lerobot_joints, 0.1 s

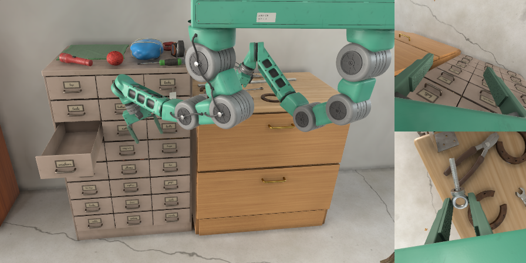R joints -30 5 40 79 148 121 -95, 492 95 870, 29 36 -89, 96 -9 27, 30. L joints 48 -33 89 40 77 -150 23, 291 478 748, -2 -38 -93, -9 92 -37, 104. Torso joints 178. Base. Camera -991 304 1416, 89 -3 -45, -2 -100 1
{"right_j1.pos": -30.0, "right_j2.pos": 4.6, "right_j3.pos": 39.8, "right_j4.pos": 78.9, "right_j5.pos": 148.4, "right_j6.pos": 120.7, "right_j7.pos": -95.5, "right_grip.pos": 29, "left_j1.pos": 48.4, "left_j2.pos": -32.9, "left_j3.pos": 89.4, "left_j4.pos": 40.2, "left_j5.pos": 76.9, "left_j6.pos": -150.3, "left_j7.pos": 22.7, "left_grip.pos": 100, "t1.pos": 177.6, "forward.pos": 0.0, "left.pos": 0.0, "turn_left.pos": 0.0}

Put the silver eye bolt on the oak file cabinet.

{"right_j1.pos": -22.8, "right_j2.pos": 14.2, "right_j3.pos": 39.9, "right_j4.pos": 66.8, "right_j5.pos": 148.6, "right_j6.pos": 128.4, "right_j7.pos": -109.2, "right_grip.pos": 19, "left_j1.pos": 48.4, "left_j2.pos": -32.8, "left_j3.pos": 89.4, "left_j4.pos": 40.1, "left_j5.pos": 76.9, "left_j6.pos": -150.3, "left_j7.pos": 22.8, "left_grip.pos": 100, "t1.pos": 177.6, "forward.pos": 0.0, "left.pos": 0.0, "turn_left.pos": 0.0}
